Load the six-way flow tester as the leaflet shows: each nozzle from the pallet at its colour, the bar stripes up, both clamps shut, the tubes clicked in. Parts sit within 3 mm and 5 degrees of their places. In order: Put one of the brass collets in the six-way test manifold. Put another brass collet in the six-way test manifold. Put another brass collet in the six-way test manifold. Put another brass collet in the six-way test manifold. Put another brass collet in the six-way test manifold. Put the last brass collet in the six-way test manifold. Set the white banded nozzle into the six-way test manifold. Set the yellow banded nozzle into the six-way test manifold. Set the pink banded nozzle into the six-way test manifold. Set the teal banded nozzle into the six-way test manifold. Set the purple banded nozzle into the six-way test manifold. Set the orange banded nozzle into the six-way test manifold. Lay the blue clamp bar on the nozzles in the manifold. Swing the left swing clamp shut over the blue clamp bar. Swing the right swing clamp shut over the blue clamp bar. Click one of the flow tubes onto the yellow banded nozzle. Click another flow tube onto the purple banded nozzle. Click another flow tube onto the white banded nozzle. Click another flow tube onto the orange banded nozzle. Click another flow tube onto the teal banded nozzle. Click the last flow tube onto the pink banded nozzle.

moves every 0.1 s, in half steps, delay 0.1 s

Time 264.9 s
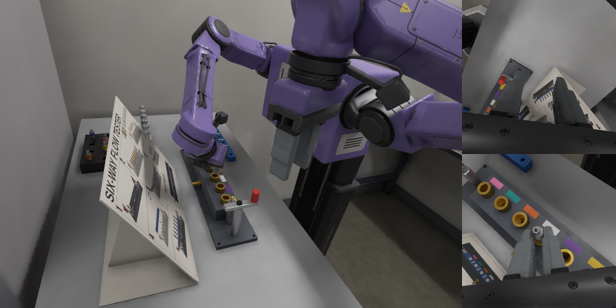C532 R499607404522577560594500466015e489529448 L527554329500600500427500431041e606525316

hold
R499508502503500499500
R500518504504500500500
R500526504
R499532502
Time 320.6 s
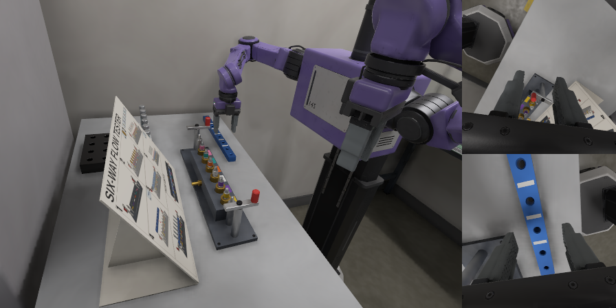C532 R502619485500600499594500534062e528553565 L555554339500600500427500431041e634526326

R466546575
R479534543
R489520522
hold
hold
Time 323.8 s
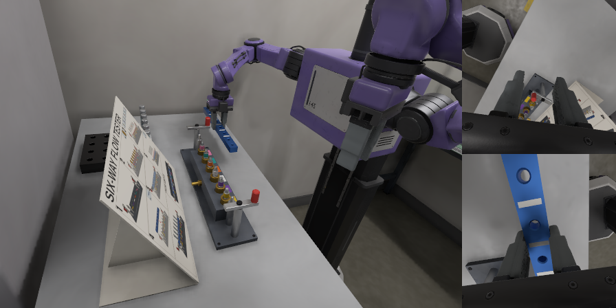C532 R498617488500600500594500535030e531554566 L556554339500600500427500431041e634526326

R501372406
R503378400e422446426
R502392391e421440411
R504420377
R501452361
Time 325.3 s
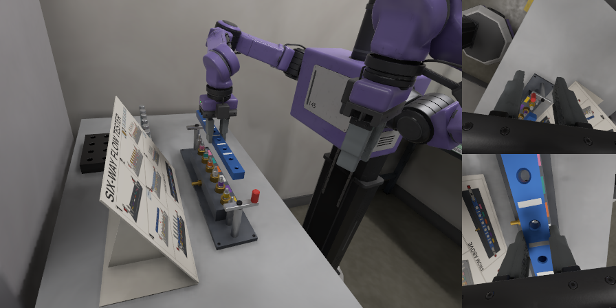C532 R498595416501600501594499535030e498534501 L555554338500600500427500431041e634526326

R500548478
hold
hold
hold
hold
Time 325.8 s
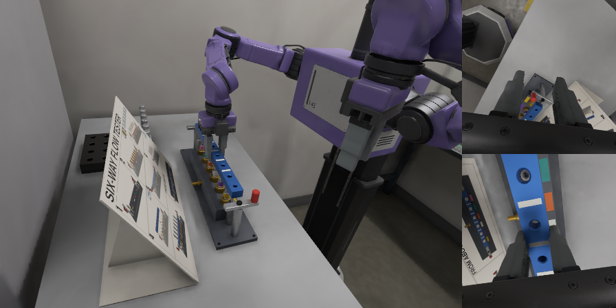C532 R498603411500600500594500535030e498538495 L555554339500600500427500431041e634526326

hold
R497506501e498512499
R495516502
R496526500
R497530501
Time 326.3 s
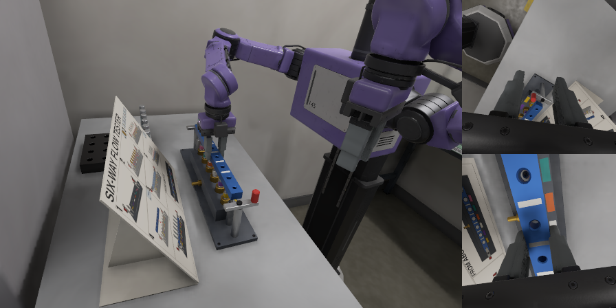C532 R498604411500600500594500535030e498540495 L555554338500600500427500431041e634526326

R500534500501500503500
R502532501
R500526500
R500512500500500500500
hold
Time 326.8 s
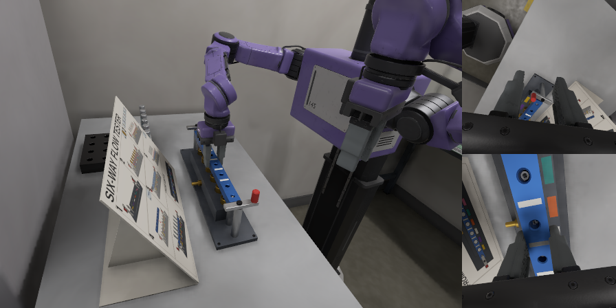C532 R497611411499600500594500535030e497543494 L555554338500600500427500431041e634526326

hold
hold
hold
R500496500500500500500
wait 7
R500500500500500500514 L490512509500496500500
R500496500 L477528521500492500500
R500480500 L457554539500484500500
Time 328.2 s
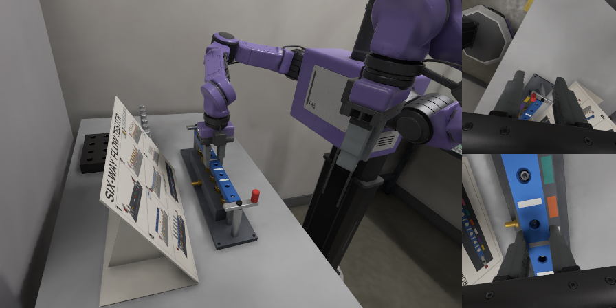C532 R497611411500600500594500535031e497543494 L555554339500600500427500431041e634526326

R500464504500502500500 L440574554500480500500
R497446525500510500500 L429588565500474500500
R492438548500520500500e502462550 L423596571500472500500
R486444578500534500500e502464576 L421598574499472502500
R481458602500544500500e505470601 L419600575499472502500
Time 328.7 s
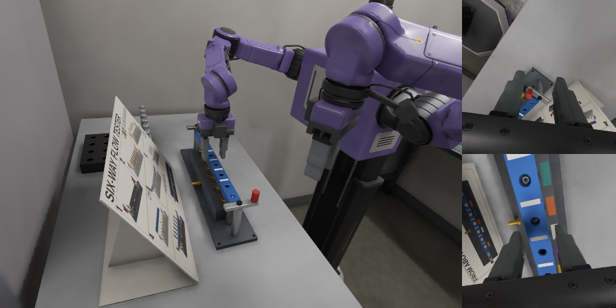C532 R497603415499600500595500530044e498537500 L544569349501600500438500421041e622521327

R480470617500550500500e509478613 L419600575501472503500
R479476623500554500500 L419602574501472503500
R481478626501554498500 L427606566501474503500e399506516
R481480626501556498500 L437610557501478503500
R481480626501556498500 L457600539501484503500
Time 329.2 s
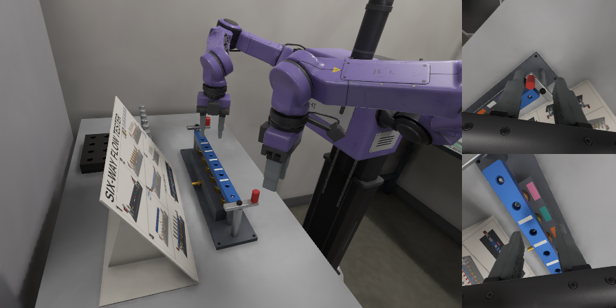C532 R493597436499600500600501498044e501533522 L529588362501600500453500412041e603520330

R479482625501556498500e543506616 L473582524
R482494617501552498500 L489554511
R485510604501548498500 L496530505
R489532577501534498500
R492546548
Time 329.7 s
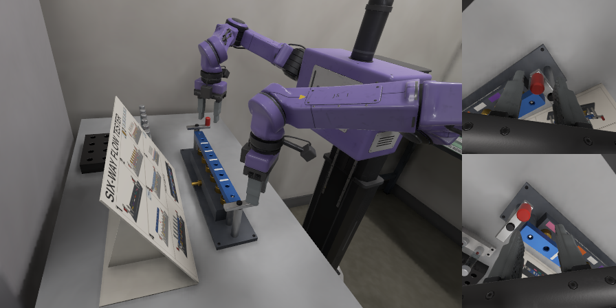C532 R490595456500600499594500467044e507535539 L525600366500600500458500409041e597523331

R496542526
R498526510502504501500
hold
hold
hold
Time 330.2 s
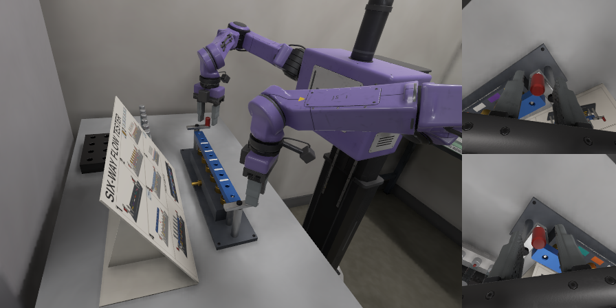C532 R489601463500600500591500459044e509538544 L524601366500600500458500409041e597523331

hold
R499500502500500500480 L499500502500500500483
R499500502500500500469 L501500503498500499472
L500498504
L499498502498500499500
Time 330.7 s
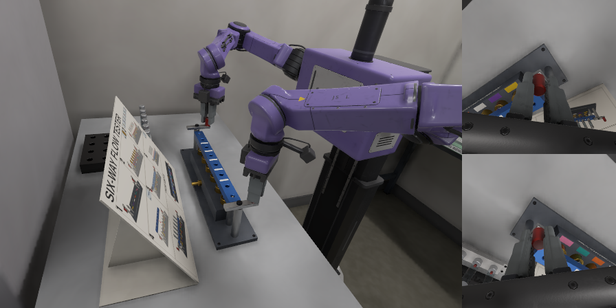C532 R489601463500600500591500458018e509538544 L525601367500600500458500409018e597523331

hold
R499500502500498500500 L500498500500502500500
R498500506500486500500 L501498498500514500500
R496500509500472500500 L503498493500528500500
R492500516500448500500 L504498484500552500500
R487500521500428500500e505520515 L503498475500574500500e514530482
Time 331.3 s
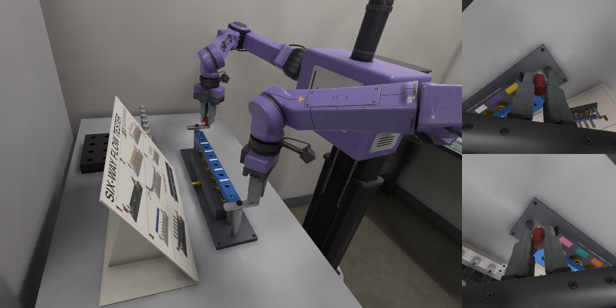C532 R488601463500600500594500466018e510538545 L525601366500600500452500412018e597523330

R482500525500410500500e507522516 L501498470500592500500e514536480
R475500525500400500500e505524515 L496498466500602500500e512540481
R472500523502394501500e505520510 L492498465500606500500e508536484
R467500519502392501500 L488498465500608500500e505534487
R464500516502390501500 L481498467500608500500e497532490
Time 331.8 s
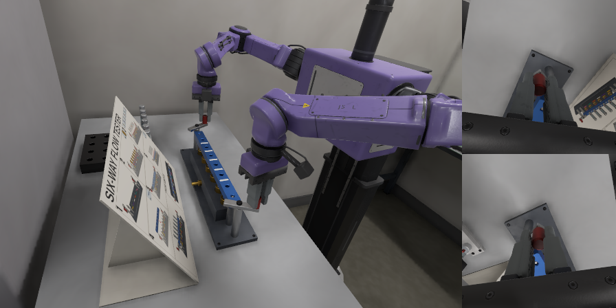C532 R485601467500600499598500517018e511542547 L525601361500600500414500449018e599529327

R461500511500390500500 L478498470500608500500e492532493
R462500504500394500500 L474498473500606500500
R464500499500400500500 L472498478500600500500
R469500496499414502500 L472498483500588500500
R474500494501428503500 L477498489500572500500
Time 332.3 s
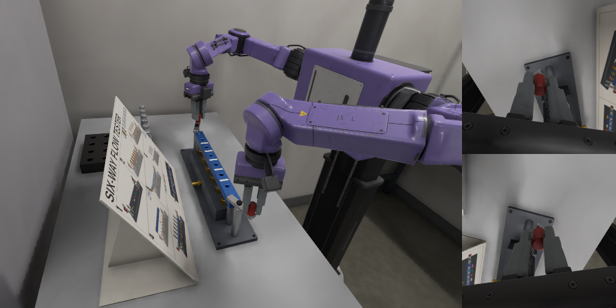C532 R479601469501600500564500577018e510544547 L521601356500600500401500517018e599535326

R481500495501446503500 L481498493500552500500
R487500495501462503500 L484498496497536501500
R491500496 L490498498497522501500
R493500497500488500500
hold
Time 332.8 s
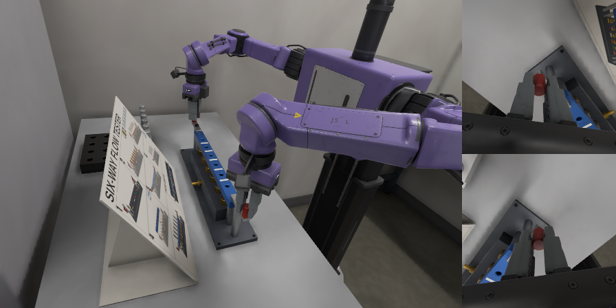C532 R476601469500600500532500595018e509545545 L519601354500600500414500550018e597537326

R493500497
hold
hold
R496502499500500500500 L496502499
hold
hold
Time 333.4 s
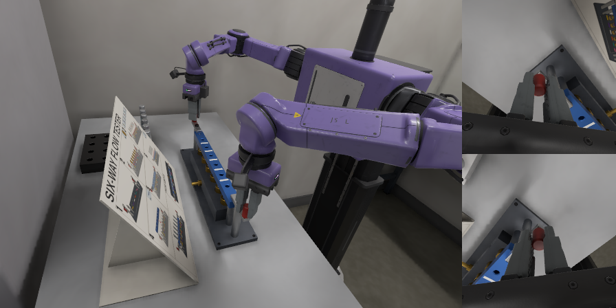C532 R476601469500600500530500595018e509545545 L519601354500600500415500553018e596537326

hold
R498502499 L498502499500500500500
hold
hold
hold
R498500499500500500500
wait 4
R498500499500500500518 L498500499500500500518
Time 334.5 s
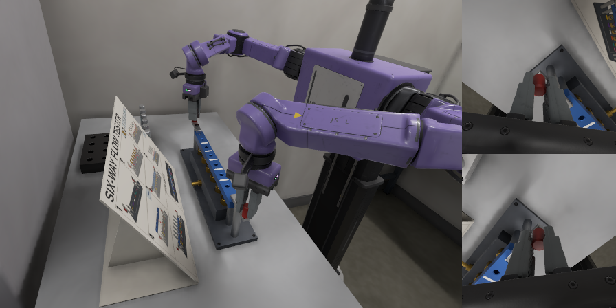C532 R476601469501600500530500596018e509545545 L519601354500600500415500553018e597537326

hold
hold
hold
R500490500 L500490500
R496472499 L497468501500498500500
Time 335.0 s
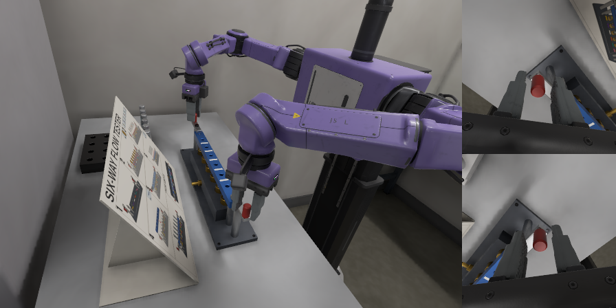C532 R476601468501600500530500596036e509545545 L518601354500600500415500553036e597537326

R488452502500504500500 L498444499500494500500
R476440508500510500500 L506422496500488500500
R455444521499520502504 L521416491500476500500
R431468537500534500500 L536424486500464500500
R411494551500544500500 L548434482500454500500
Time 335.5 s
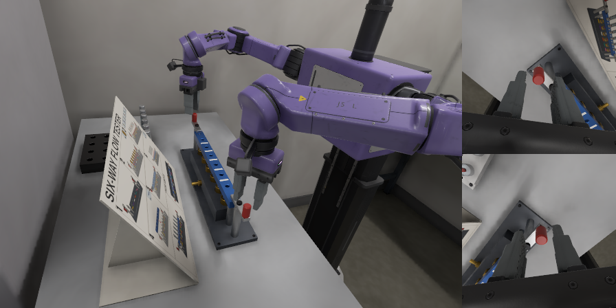C532 R473594469500600500533500594040e509542545 L519591353500600500413500549036e598532327

R397512560502550501500 L554444478501448498500e557480492
R390520562502550501500 L556446479501446498500e559484493
R387522563502552501500 L556448477501444498500e559488493
R387522563499552502500 L558448478501444498500
R388522566499552502500e481514473 L558448478501444498500
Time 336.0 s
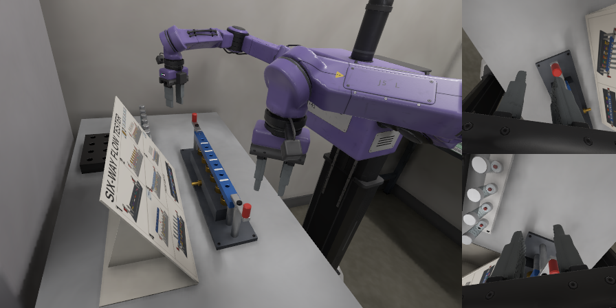C532 R452594481501600500562499578040e508542542 L529579349500600500401500515036e611527325

R388522566501552503500 L558448478501444498500
R388522566501554503500 L558448478501444498500
R389524564501554503500 L558448478501442498500
R390524562501552503500 L558448478499442497500
R403526556501546503500 L558448478498444499500
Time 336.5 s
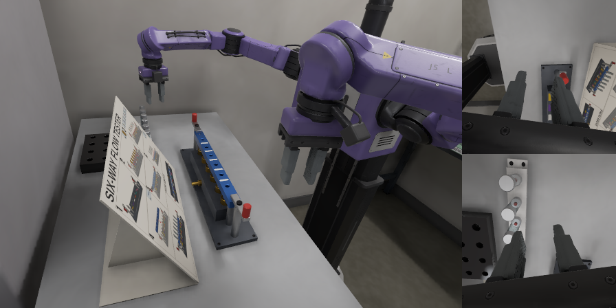C532 R433598492501600500583499555040e504544536 L539570346500600500402500482036e620525325

R427532542501534503500 L558448478498444499500
R453532527501522503500 L558448478500444500500
R475524514 L558448478501444498500
L554452478501448498500e541502505
L546460482501456498500e531506504
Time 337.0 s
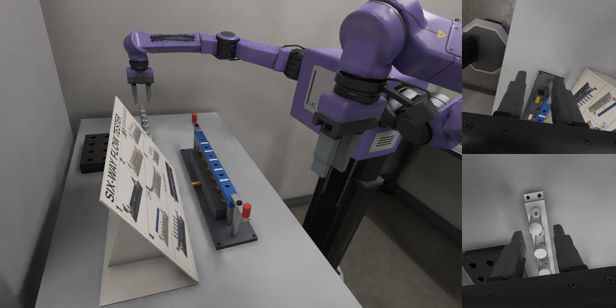C532 R420603499501600500593499536040e499546526 L550560341499600500414499448036e630525326

L533472487501468498500e519508501
L520484493
hold
L503496499
hold
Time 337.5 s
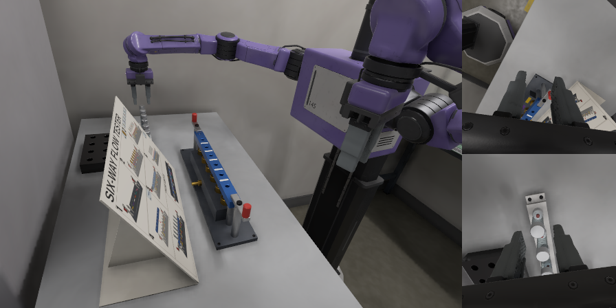C532 R419604500500600500594500535040e499546525 L556555339500600500427500432036e635526326

hold
hold
R500516500
R497530501498502499500
R497538501
R497536501
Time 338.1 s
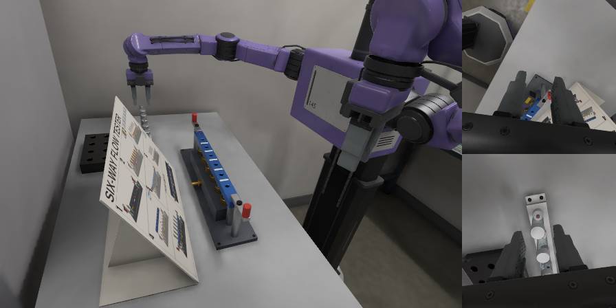C532 R419606500500600500594500535040e499547525 L556554339500600500427500432036e634526326

hold
R500514500
hold
R500502500500500500460
hold
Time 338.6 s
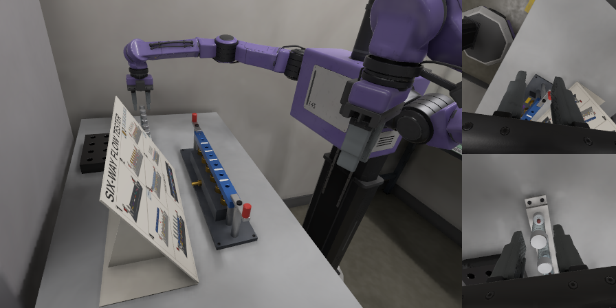C532 R419610500500600500594500534040e499549525 L556554339500600500427500432036e634526326

R500500500
hold
R500496500
R500478500
R501454498
R503418497
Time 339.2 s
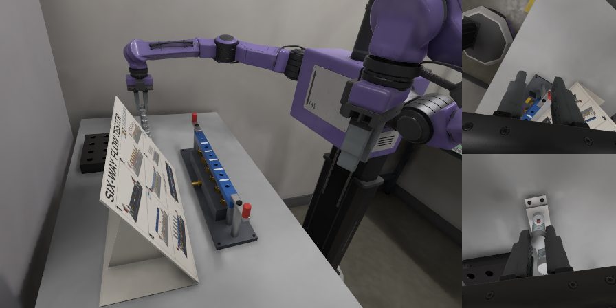C532 R419610500500600500594500534021e499549525 L556554339500600500427500432036e634526326

R507386492e506462502
R516368482
R526366467
R547392441
R567426412
